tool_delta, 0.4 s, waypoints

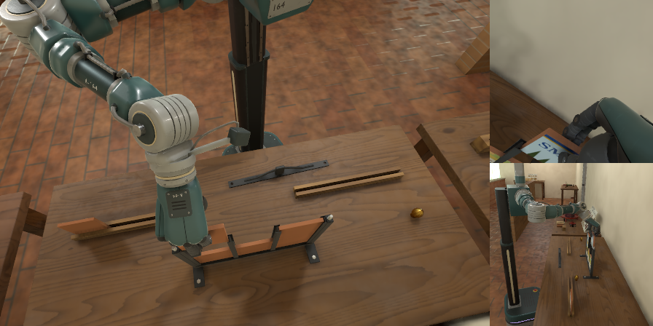R -96 459 113, -3 100 -3, 14 -2 -99, 4, tips 15 35 125, 25 54 126, 7 55 125, -11 43 56, -22 42 51. Base. Camera 775, -3 87 50, 100 3 0

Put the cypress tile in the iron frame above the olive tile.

R501501535501500500496t503518494i497490496m499491495r501499500l501499501
